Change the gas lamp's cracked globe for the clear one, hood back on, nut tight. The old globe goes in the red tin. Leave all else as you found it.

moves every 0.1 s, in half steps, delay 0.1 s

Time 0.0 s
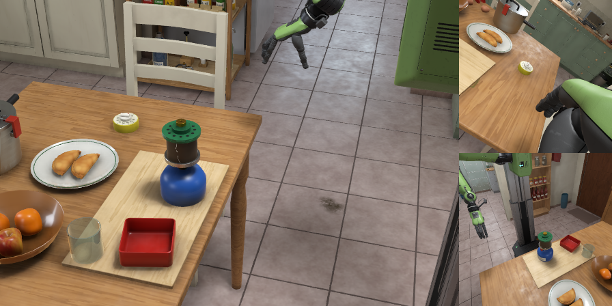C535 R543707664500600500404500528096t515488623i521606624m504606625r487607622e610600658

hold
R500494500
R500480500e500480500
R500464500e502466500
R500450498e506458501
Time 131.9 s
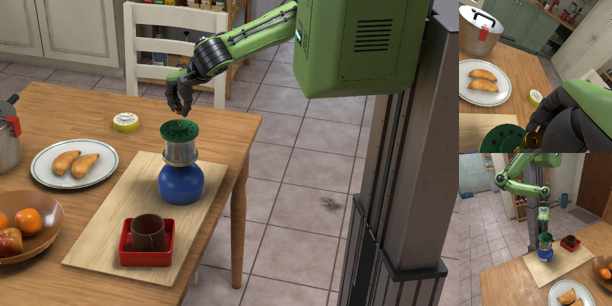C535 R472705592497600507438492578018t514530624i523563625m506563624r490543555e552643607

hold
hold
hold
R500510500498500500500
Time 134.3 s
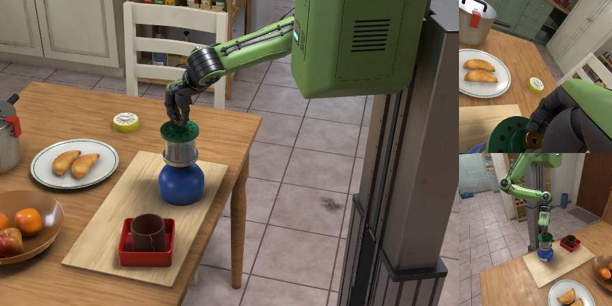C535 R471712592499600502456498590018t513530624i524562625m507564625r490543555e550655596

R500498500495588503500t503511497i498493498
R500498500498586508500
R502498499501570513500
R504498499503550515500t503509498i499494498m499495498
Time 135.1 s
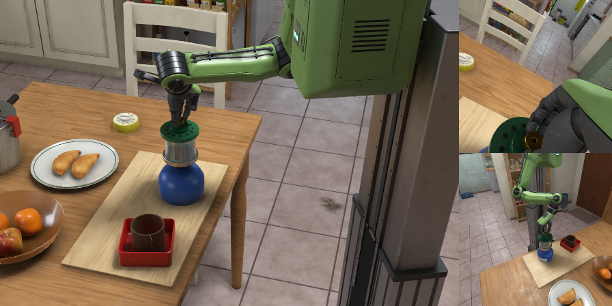C535 R471712592491600502529501596021t514528624i524564625m507565624r490543555e540664586

R498498501499426485500t500496500i500504500m500504500
R500500500504404491500m500503500
R502500499507394498500i500503500r500499503
R502500499508392502500t501498500i500502500r500497506
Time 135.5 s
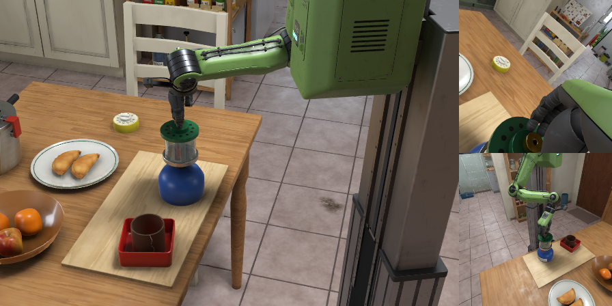C535 R471712592500600501472499596029t513525624i524568625m507569624r490543555e550655596

R502502499504398507500r500498507
R500500500498402508500i500501500m500501500r500498506
R500498500494402499500m500501501r500500505
R499500498497400489500t501500500r500500503
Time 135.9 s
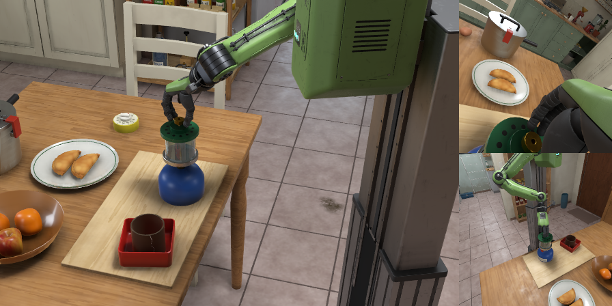C535 R471712593495600502414495550031t514523624i524570625m507570625r490540563e549626616

R497502497502398484500r500500502
R495502497504398484500t501502500i500498500m499498500
R497500497500416492500t501504500m499498499
R500498498495440497500t500502500i500497500m500496500
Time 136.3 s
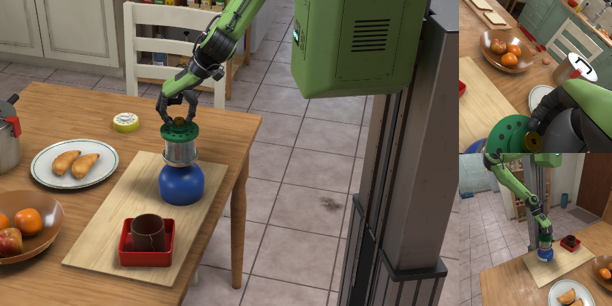C535 R471712593504600503402505479030t515524624i524569625m506570625r490540566e531605621

R502498500494468501500t500503500i500496500m500495500
Rt500498500i500496500
R500498498498502500500t500499500i500498500m500498500
R499500498500506498500t500504499i500499499m500498499
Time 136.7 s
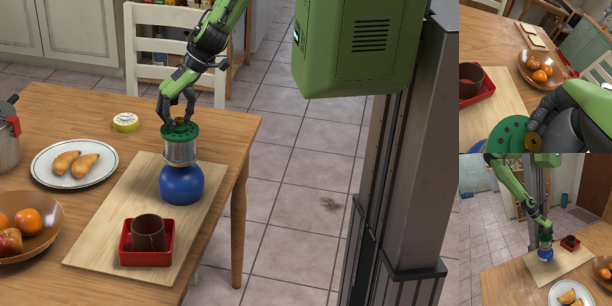C535 R471712593504600501409504459024t515526624i524565625m506565625r490540566e528604621

R499500498504520499500t501511498i499497499m500496498r500500497
R500500498506540501500t500502500i500498500m500498500r500500501
R502498499501564504500t500501500i500500501r500500501
R502498500498582510500t501507499i500498500m500498500r500500499
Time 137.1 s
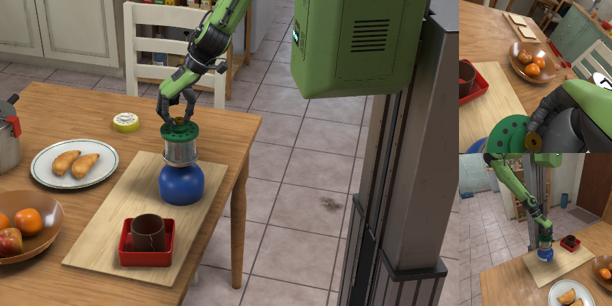C535 R471712592504600503402505479021t515527624i524563625m506563625r490540565e533607621

R504498501495590513500t502513497i499495499m500495498r500500497
R502500499496590516500i499495498
R500500498502584511500t502513497i499493498m500493498r500500497
R499500496506580501500r500500497
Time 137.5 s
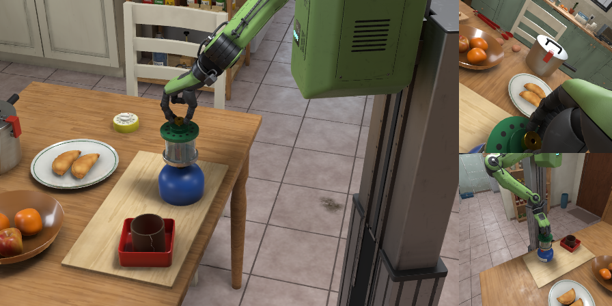C535 R471712593495600500410496543018t514529624i524563625m506563625r490540563e551629614

R495500497503582495500i499492498m499492497
R494500499499586494500r500500497
R496500501495588495500
R498500501494592499500t505512497r500501497
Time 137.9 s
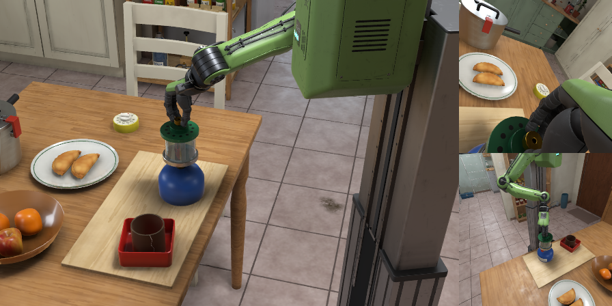C535 R471712592499600502452498587017t513530624i524563625m506563625r490540559e550654597

R498498501495594503500
R500500502499588506500
R501500502501572513500r500501499
R501500502503554515500t502509498i499494498m500495498
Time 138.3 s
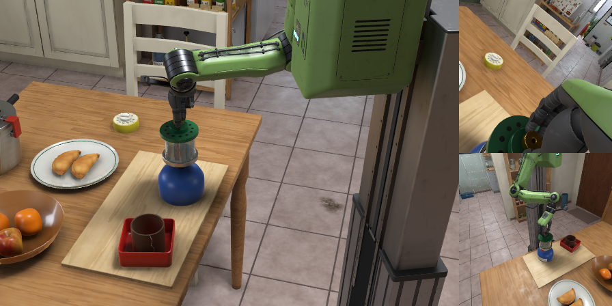C535 R471712592496600500515501599018t515530624i524563625m506562625r490541557e540664586

R501500504503528511500t501503499i500498499m500498499
R499500504501504502500t500499500i500501500m500501500r500499501
R497500503500478492500t500498500i500502500m500502500
R493500502498454483500t500496500i500503500m500503500
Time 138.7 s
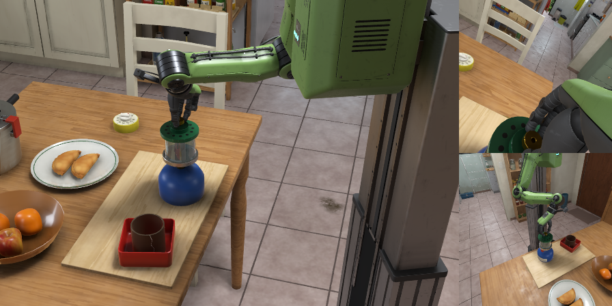C535 R471712592491600501530501595020t515529624i524565625m506564625r490541557e540664586

R495500503501424486500t500495500i500503500m500504500
R500500502504402493500i499505500m500505500r500500504
R504500501507392498500i499503500m501504500r500499506
R504500499508392502500m501502500r500499506
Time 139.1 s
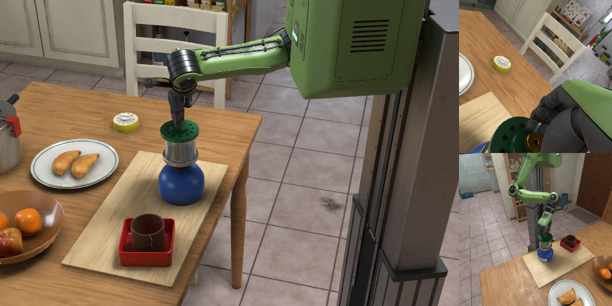C535 R471712592500600501472499596030t515524624i524569625m506569625r490541560e550655596

R502500499504398507500r500500504
R502500500498402508500r500500503
R500500502496402499500
R498502500497400489500
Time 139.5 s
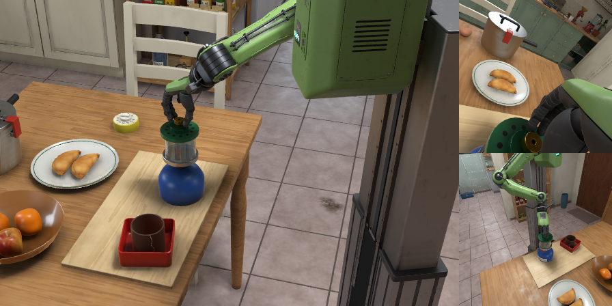C535 R471712592495600502414495550031t515524624i523570625m506571625r490540565e550627616

R496502499502396484500
R497502497504398484500t500502500i500498500m500498500
R497500497500416492500t501503500
R498498500495440497500t500502500i500497500m500497500
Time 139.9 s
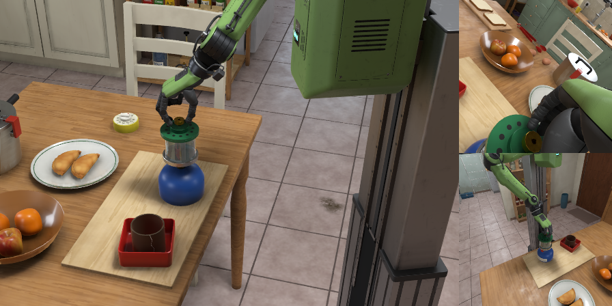C535 R471713592504600503402504478030t515525624i523569625m506570625r490540566e531605621

R502498500496468501500t500503500i500495500m500495500
Rt500498500i500495500
R500500498498502500500m500496500
R498500500500506498500t500504499m500499499
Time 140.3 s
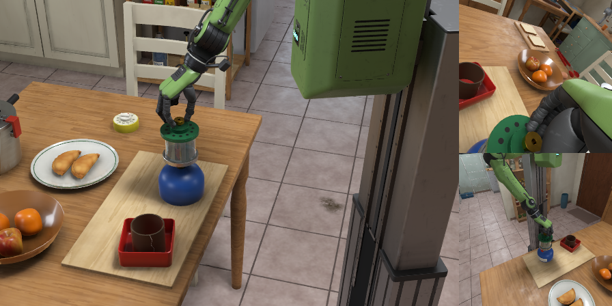C535 R471712592503600501409503459024t515525624i524564626m506565625r490540566e529604621

R498500500504520499500t501511498i500496498m500497498r500501498
R500500498504540499500t501516497i499494498m500495498r500500497
R502498499501564504500
R502498499498582510500r500500497
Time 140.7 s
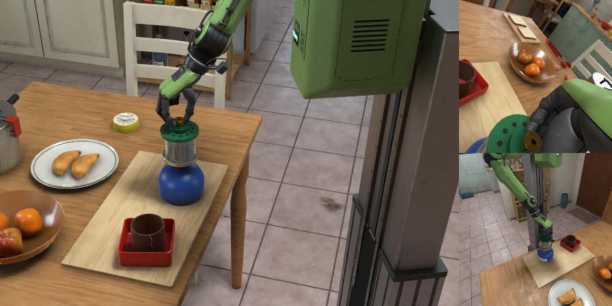C535 R471712593504600502402505479019t514529624i524563625m507563624r490540564e533607621

R502498500497590514500i499494498m499495498r500500497
R502500500497590514500t503513497i499493498m499494498
R500500498502584511500i499492498m499493498r500500497
R497500497506578501500
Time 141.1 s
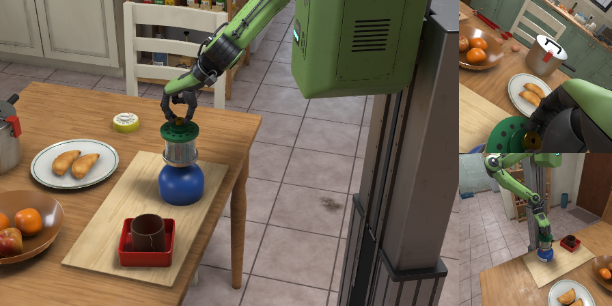C535 R472712593495600500410496543018t514530624i524563625m506563624r490540560e551629614

R495500497503582495500
R494500499499588494500r500501498
R496500501495588495500
R497500503494590499500
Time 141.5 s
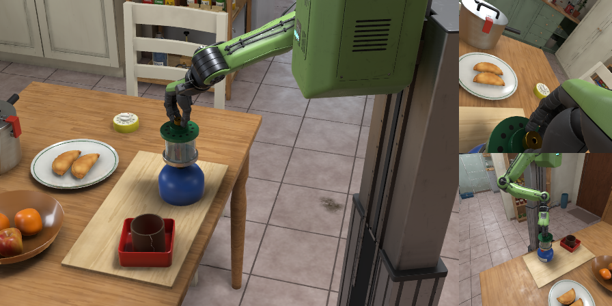C535 R471712592499600502452498588017t514530624i524563625m505563625r490541558e550654597

R499500504495592503500t504512497r500501499
R499500504499590506500
R501500502502574511500
R501500502503552515500t504512497r500501499
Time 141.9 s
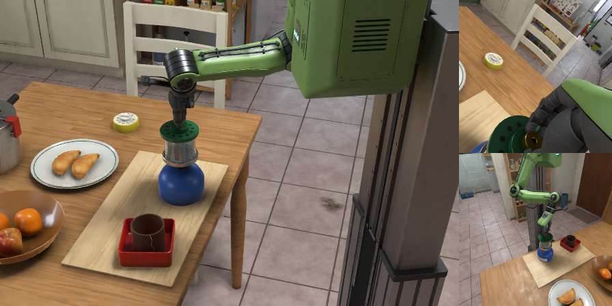C535 R471712592496600500515501599018t514530624i524563625m505563625r490542557e540664586

R501500502503528511500
hold
R499500504501502502500
hold
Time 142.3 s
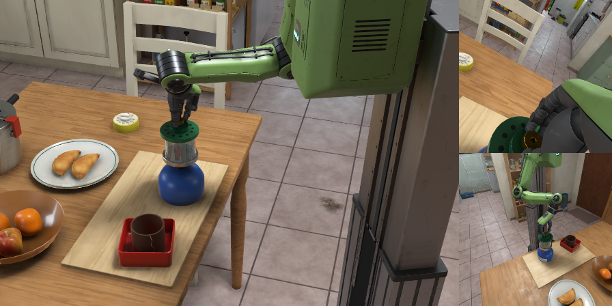C535 R471712592490599502533501594018t515530624i524563625m505563625r490543556e539664585

hold
Rt502509498i499494498m500495498
R500500502500496498500t501503499i499498499m500498499
Rt500499500i500501500m500501500
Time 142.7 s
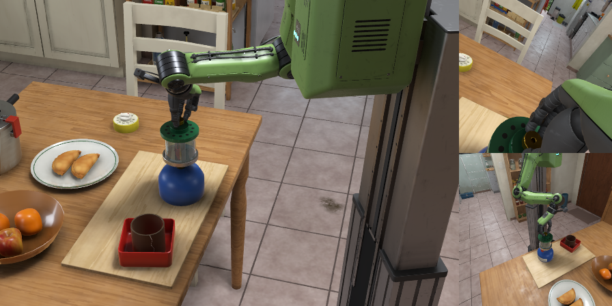C535 R471712592490599502533501594018t515530624i524563625m505563625r490543556e539664585

Rt500498500i500502500m500502500
Rt500497500i500503500m500503500
Rt500496500i500504500m500504500
Rt500496500i500505500m500506500r500498504
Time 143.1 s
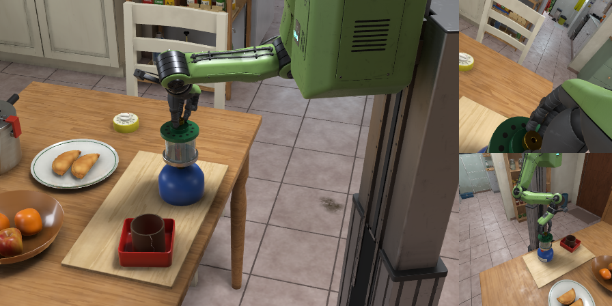C535 R471712592490600502532501595024t515527624i524566625m505566625r490543556e539664586

Rt500497500m501504500r500499505
Rr500499505
R500500502r500499506
Rr500499505
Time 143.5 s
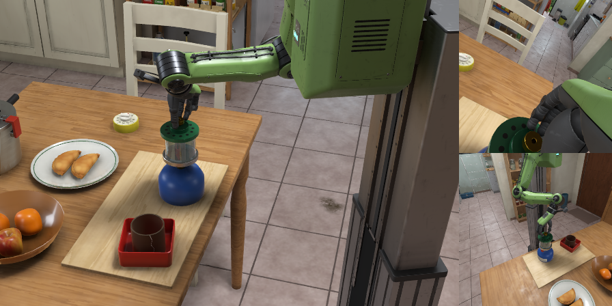C535 R471712592490600502532501595031t515524624i524571625m506570625r490542561e539664586

Rr500499504
Rm500500501
hold
R500498500499488496500
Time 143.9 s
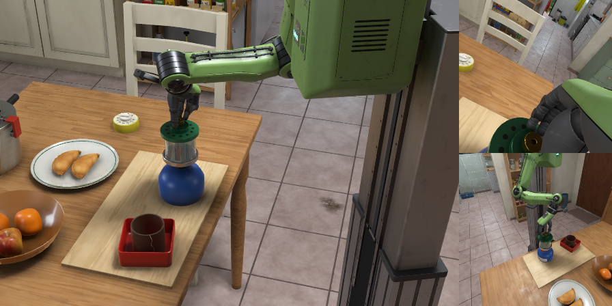C535 R471712593490600502532501595032t515524624i524571626m506570626r490540566e539664586

R498498500499468487500
R498500500498440483500
R500500500501414488500
R500500500505398495500
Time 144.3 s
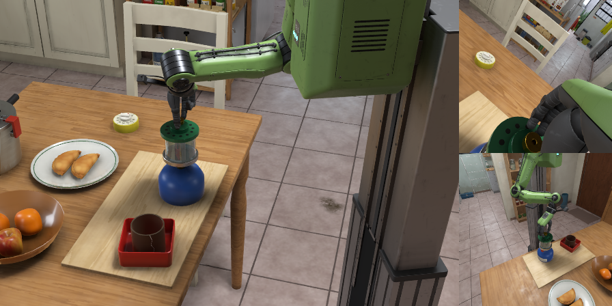C535 R471712593500600500491500600032t515524624i524571626m506570626r490540566e545660591

R502500499506394499500
R503502497507396504500
R502500499502400509500
R500500500495402505500
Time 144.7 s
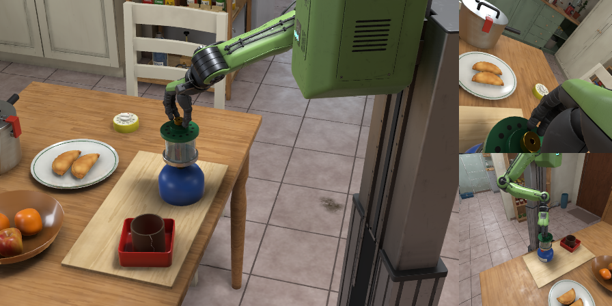C535 R471712593496600504425495565032t515524624i524571626m506570626r490540566e554639608

R499500498493402494500
R497502497497400487500
R495502497504398484500
R497502497503406488500t501502500i499498500m500498499
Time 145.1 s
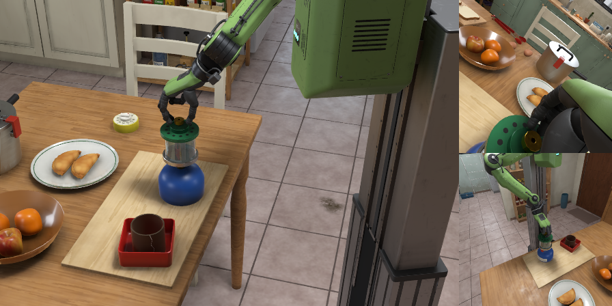C535 R471713593502600502400502496032t515524624i524571626m506570626r490540566e537610621

R499500498499424496500t501507499i499496499m500496499r500500499
R500498500496452501500t500504500i500494500m500495500r500500501
Rt500503500m500496500
Rt500497500i500496500m500496500r500500501
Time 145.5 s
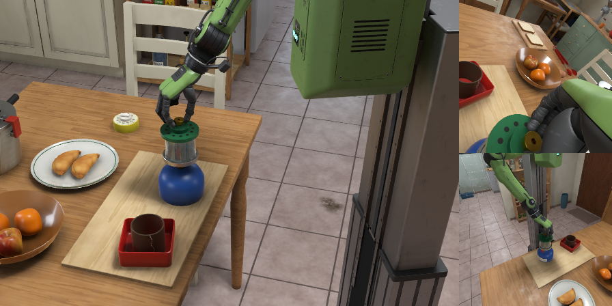C535 R471713593503600502409503459023t515527624i524566625m506565625r490540566e530605621

Rt500501500i500500499m500499500
R499500498500512498500t500506499i499498499m500498499r500500498
R500500498503532497500t501513497i499496499m500496498r500500497
R500500498502554500500t501514497i499494499m500495498r500500497
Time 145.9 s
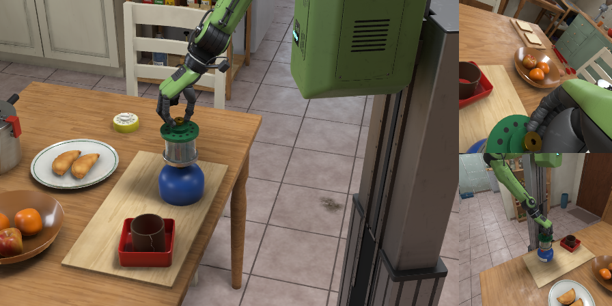C535 R471713593504600502405505469020t514528624i523564625m506563625r490540565e530605621

R500500498500574508500t502513497m500494498r500500497
R502498500497586512500i500494499r500500497
R504498501495590513500t503513497r500500497
R502500499499588512500t503510498i499495499m499496499r500500497
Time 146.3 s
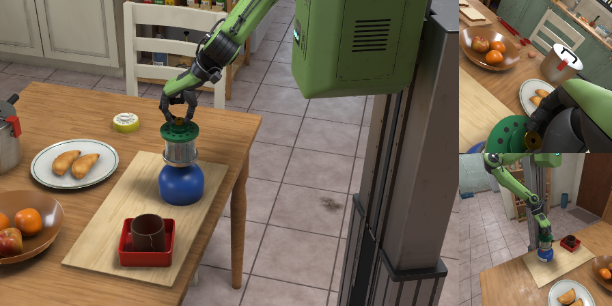C535 R472712593498600499404498529018t514530624i524564625m507563625r490540561e545619619

R499500498505582505500t502508498i499496498r500501497
R497500497504580499500i499495498
R496500499501584494500t503510497i499494498r500501498
R496498501498588493500t503511497m500495498r500501498
